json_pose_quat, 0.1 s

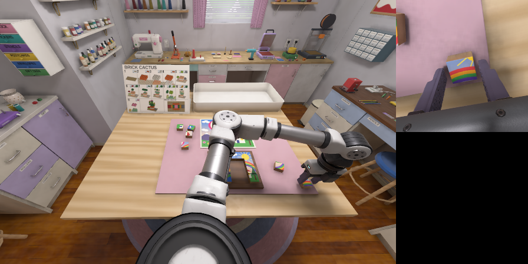R 476 -466 41, 0 0 -100, -7 -100 0, 46. Base. Camera 251 -5 576, 70 -5 -71, -7 -100 0
{"arm": {"position": [0.476, -0.466, 0.041], "rotation": [0.002, -0.999, 0.035, -0.001], "gripper": 0.046}, "base": [0.000, 0.000, 0.000]}

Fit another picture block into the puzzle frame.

{"arm": {"position": [0.476, -0.466, 0.039], "gripper": 0.030}}
